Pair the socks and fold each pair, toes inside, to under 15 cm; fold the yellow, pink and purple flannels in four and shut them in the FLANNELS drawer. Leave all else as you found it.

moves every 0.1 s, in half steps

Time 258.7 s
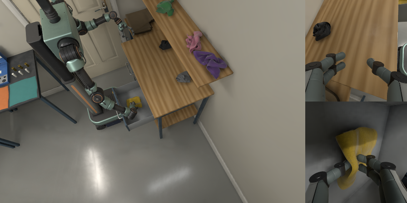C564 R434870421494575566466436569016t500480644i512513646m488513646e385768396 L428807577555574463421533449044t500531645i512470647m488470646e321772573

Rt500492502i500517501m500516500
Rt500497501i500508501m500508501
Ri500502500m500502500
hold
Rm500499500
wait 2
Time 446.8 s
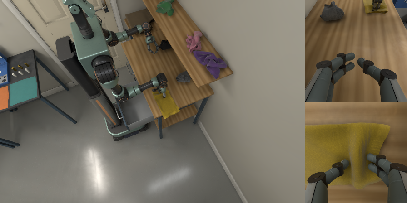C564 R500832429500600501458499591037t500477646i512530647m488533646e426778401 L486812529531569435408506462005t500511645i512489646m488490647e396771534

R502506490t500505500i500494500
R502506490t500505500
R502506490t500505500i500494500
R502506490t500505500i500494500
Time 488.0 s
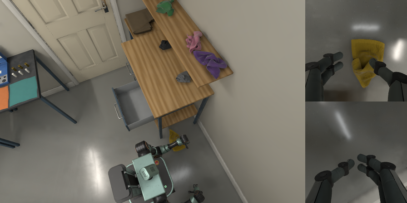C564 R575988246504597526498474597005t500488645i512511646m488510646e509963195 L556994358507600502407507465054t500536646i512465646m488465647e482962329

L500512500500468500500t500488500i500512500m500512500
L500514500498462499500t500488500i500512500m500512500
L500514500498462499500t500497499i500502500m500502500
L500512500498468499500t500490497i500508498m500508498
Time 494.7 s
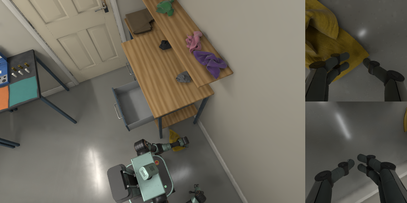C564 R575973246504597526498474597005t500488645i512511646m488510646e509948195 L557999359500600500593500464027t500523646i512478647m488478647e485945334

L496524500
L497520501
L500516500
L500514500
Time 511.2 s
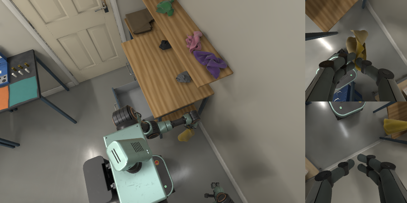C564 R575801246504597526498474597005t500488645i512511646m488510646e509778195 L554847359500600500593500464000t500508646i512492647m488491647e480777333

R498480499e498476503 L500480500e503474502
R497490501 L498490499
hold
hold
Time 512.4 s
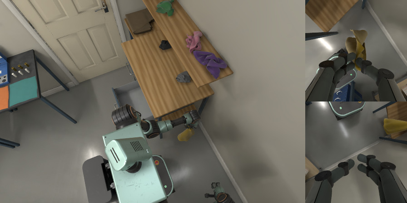C564 R575799246504597526498474597005t500488645i512511646m488510646e509775195 L554846359500600500593500464000t500508646i512492647m488491647e480774333

hold
hold
hold
hold
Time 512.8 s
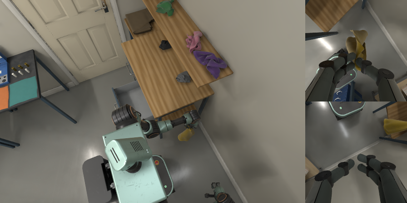C564 R575799246504597526498474597005t500488645i512511646m488510646e509775195 L554846359500600500593500464000t500508646i512492647m488491647e480774333

hold
R501492506506504506500t500493500i500507500m500508500 L497478501499516497500
R504486512511508509500t500486500i500514500m500515500 L496460500499532497500
R505482515512512510500 L497452498499540497500
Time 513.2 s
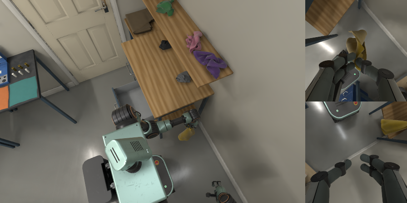C564 R576798247501595530503470595023t500479645i512519646m488519646e511774194 L554841359501600500587499451000t500507646i512492647m488491647e479774333

R505482515514512511500 L497452498498540496500m500519491
R505482515513510513500 L497452498498538496500
R505482515513510513500 L494452498499540497500
R504484517514512511500 L495452497499540497500
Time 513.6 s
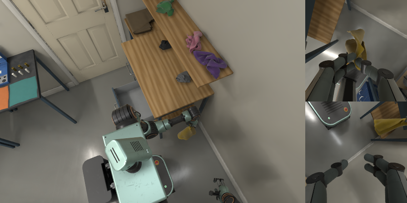C564 R577794251495592539514462591034t500474645i512524646m488525646e516772192 L554831359503600498569496428000t500507646i512492647m488491647e477775332

R504484517514512511500 L497452498498538496500
R504484517514510511500 L496452500498538496500
R505484515513510513500 L496454500499538497500
R505484515513510513500 L497452498499540497500
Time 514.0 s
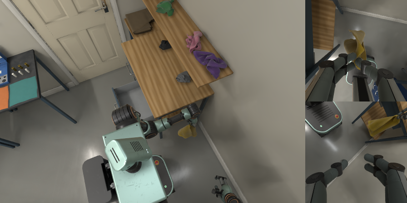C564 R578791255490587549525455586034t500474645i512525646m488525646e519771191 L553821358505600496546494411000t500507646i512493647m488491647e476775333

R505484515512510510500 L497452498498540496500
R504484517514512511500 L496452500498540496500
R504484517514512511500 L497452498498538496500
R504484517514512511500 L499446494497536491500t500478487
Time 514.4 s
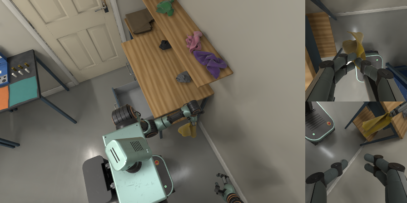C564 R579788258487581558536449578034t500474645i512525646m488525646e521770189 L553811358507600493518492402000t500506646i512493646m488492647e477775334

R505484515514510511500 L502442489494532484500
R503484514511510512500 L503440488491528480500
R505484515511510512500 L503438488492528478500
R504484517514512511500 L502438489492528478500
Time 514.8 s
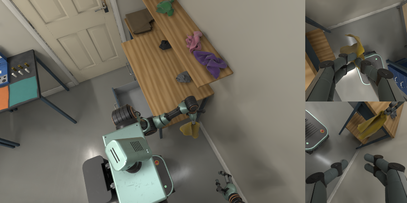C564 R581785262485574566546446571034t500474645i512525646m488525646e523769189 L554799355519597485495486401000t500506645i512493646m488492647e475775338

R504484517514512511500 L502438489490528479500
R502484516513510513500 L503438488490528479500
R504484517513510513500 L503438488491530477500
R504484517514512511500 L505440489492530478500
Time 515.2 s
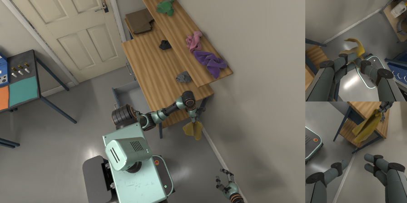C564 R582782265484565574556444561034t500474645i512525646m488525646e523768188 L556786352530592474472483406000t500506645i512493646m488492647e474774345

R502484516514512511500 L505438489492530478500
R502484516514510511500 L503438488490528479500i500517492
R502484516514510511500 L503438488490528479500
R504484517512512510500 L505440489492528478500
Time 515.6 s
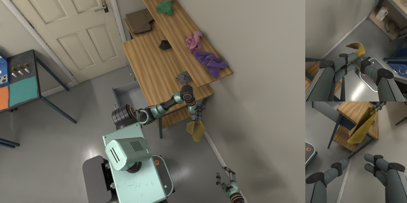C564 R583779269485556581566444550034t500474645i512525646m488525646e523769188 L557773349536585462450483415000t500506645i512493646m488492647e474771354

R504486517511512512500 L506438487492528478500
R503486514513510513500 L509430482494522477500
R505484515516510513500 L514420478495518475500
R503484514514512511500 L516416475497514475500
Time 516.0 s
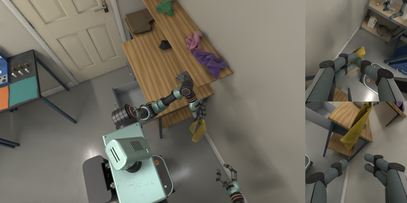C564 R584776273487547587574446540034t500474645i512525646m488525646e522769189 L560758346543577453436490424000t500506645i512493646m488492647e477767360

R502484516513512513500 L515416474497512475500
R504482517513512513500 L515416474496512476500
R504484517514512511500 L515416476496514476500
R503484518514510511500 L515416476497514475500
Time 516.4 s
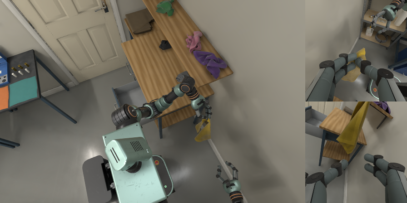C564 R585772276491537592582450528034t500474645i512525646m488525646e521770189 L564740340551567447428501431000t500506645i512494646m488492647e484763362

R503484518514510511500 L516418475497512475500
R504484517514512511500 L516414475496512473500
R502486516513512513500 L515416474496514473500
R502484516513512513500 L515414474497514475500
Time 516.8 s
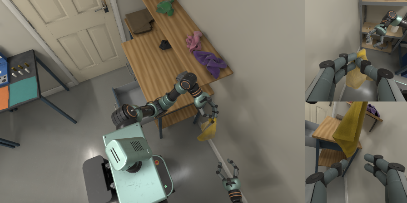C564 R587769280496527596588456516034t500474645i512525646m488525646e519771191 L568722335558556440423513438000t500506645i512494646m488493647e492758363

R501482517514512511500 L516416475497512475500
R504484517514510511500 L515418476497512475500
R502486516514510511500 L514424478496512476500
R501490510 L509450487498508484500
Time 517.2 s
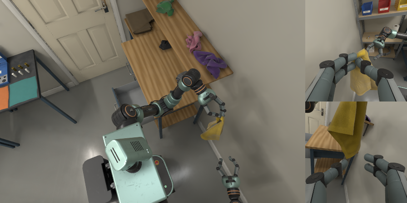C564 R588766284501518598593463505034t500474645i512525646m488525646e516773194 L572706330561545434421526444000t500506645i512494646m488493646e501752362

L502480494
R498496499500500500500
hold
hold
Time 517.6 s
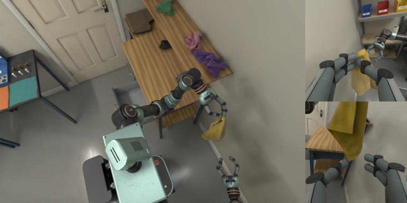C564 R588766284502517598593463505034t500474645i512525646m488525646e516773194 L572705329561544434421526445000t500506645i512494646m488493646e503751361

hold
L496498500
hold
L496498500
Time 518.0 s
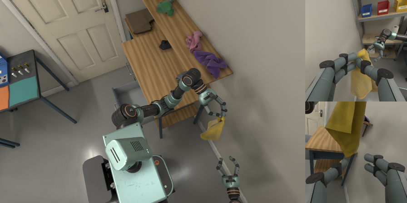C564 R588766284502517598593463505034t500474645i512525646m488525646e516773194 L572705329561544434421526444000t500506645i512494646m488493646e503751361

hold
hold
hold
hold
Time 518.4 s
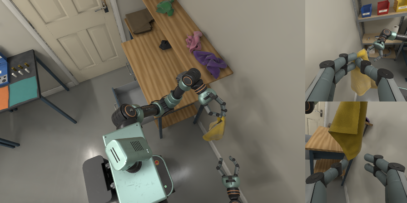C564 R588766284502518598593463505034t500474645i512525646m488525646e516773194 L571705329561544434421526444000t500506645i512494646m488493646e503751362

hold
hold
hold
hold
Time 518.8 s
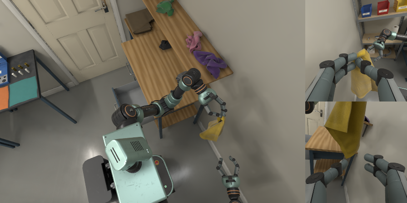C564 R588766284502518598593463505034t500474645i512525646m488525646e516773194 L571705329561544434421526444000t500506645i512494646m488493646e503751362

hold
hold
hold
hold
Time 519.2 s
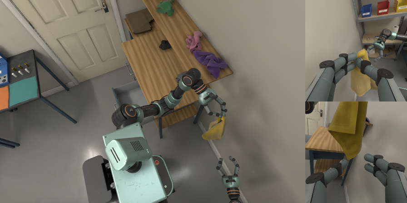C564 R588766284502518598593463505034t500474645i512525646m488525646e516773194 L572705329561544434421526444000t500506645i512494646m488493646e503751362

hold
hold
hold
hold
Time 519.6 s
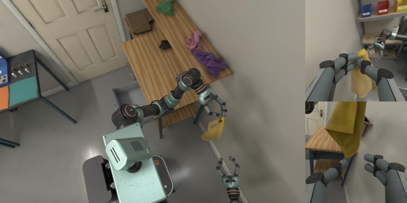C564 R588766284502518598593463505034t500474645i512525646m488525646e516773194 L572705329561544434421526444000t500506645i512494646m488493646e503751362

hold
hold
hold
hold
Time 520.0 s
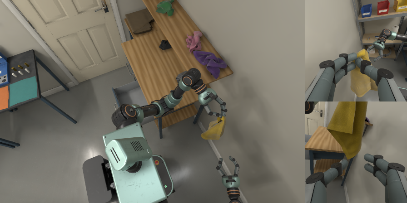C564 R588766284502518598593463505034t500474645i512525646m488525646e516773194 L572705329561544434421526444000t500506645i512494646m488493646e503751362

hold
hold
hold
hold
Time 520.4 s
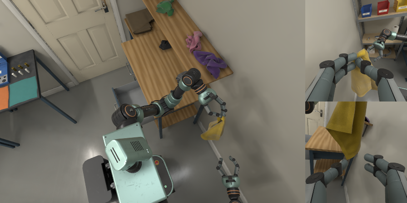C564 R588766284502518598593463505034t500474645i512525646m488525646e516773194 L572705329561544434421526444000t500506645i512494646m488493646e503751362

hold
hold
hold
hold
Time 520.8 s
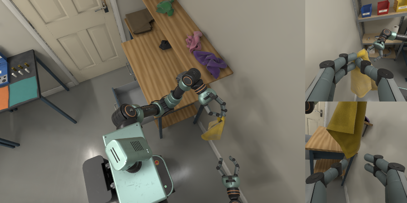C564 R588766284502518598593463505034t500474645i512525646m488525646e516773194 L572705329561544434421526444000t500506645i512494646m488493646e503751362

hold
hold
hold
hold
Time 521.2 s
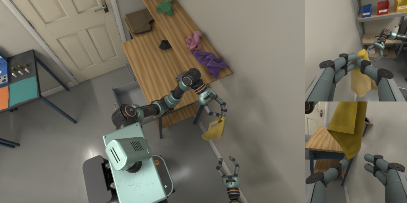C564 R588766284502518598593463505034t500474645i512525646m488525646e516773194 L572705329561544434421526444000t500506645i512494646m488493646e503751362

hold
hold
hold
hold
